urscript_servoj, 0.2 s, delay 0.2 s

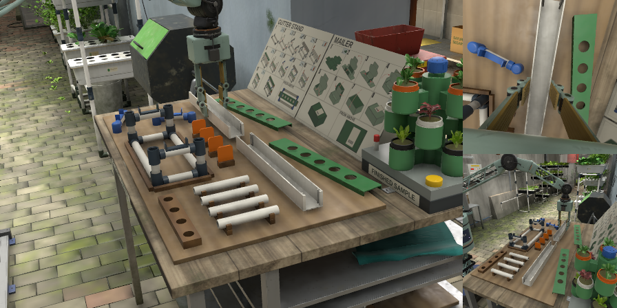R joints -21 61 59 0 60 111, 984 364 60, 0 0 -100, 100 0 0, 49. Torso joints 153. Base. Camera 476 -1287 628, 29 87 -39, 93 -35 -7
servoj([-0.3651, 1.0697, 1.0211, -0.0018, 1.0532, 1.9338])
rq_move(183)
set_torso([0.153])
set_base([0.000, 0.000, 0.0000])

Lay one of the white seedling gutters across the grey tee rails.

servoj([-0.3435, 0.9364, 1.1757, -0.0019, 1.0327, 1.9124])
rq_move(195)
